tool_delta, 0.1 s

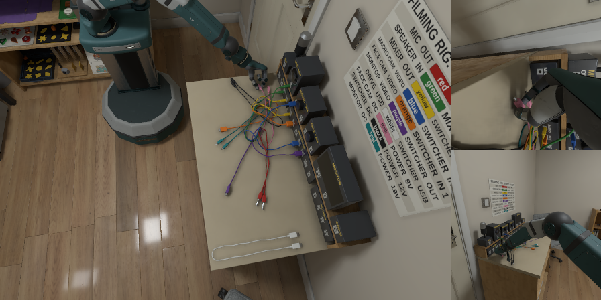R 194 982 717, 22 80 -56, 93 0 36, 0, tips 15 35 123, 16 57 124, 7 44 65. Base. Camera 996, 3 92 38, 100 -4 0

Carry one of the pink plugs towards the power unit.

R500500500500500500499t501507498i501493498m500501499 B500500500
